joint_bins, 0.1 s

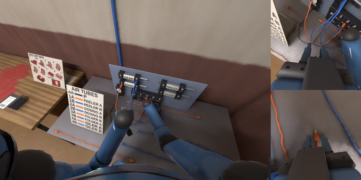R joints -19 20 59 -29 -106 131, 462 -198 785, -26 -58 -77, -92 40 0, 32. L joints -38 -4 141 -25 -111 33, 403 80 1034, 53 9 -84, 17 -98 0, 30. Torso joints 718. Base. Camera 107 4 1638, 62 3 -78, 4 -100 0

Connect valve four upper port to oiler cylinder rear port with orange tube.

128 130 122 128 132 130 88 128 128 128 128 128 128 82 128 128 128 128
